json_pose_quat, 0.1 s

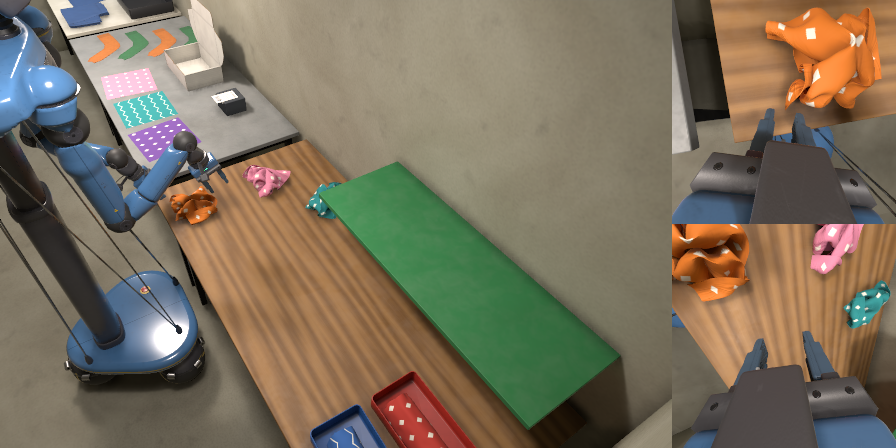R 456 -165 218, 34 1 -94, 94 0 34, 52. L 287 86 54, 48 -15 -86, -31 -95 0, 28. Base. Camera 126 -1480 1348, 38 59 -72, 85 -52 2
{"right": {"position": [0.456, -0.165, 0.218], "rotation": [0.121, 0.694, 0.698, 0.125], "gripper": 0.052}, "left": {"position": [0.287, 0.086, 0.054], "rotation": [0.039, 0.954, -0.150, 0.257], "gripper": 0.028}, "base": [0.000, 0.000, 0.000]}

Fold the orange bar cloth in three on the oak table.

{"left": {"position": [0.291, 0.084, 0.052]}}
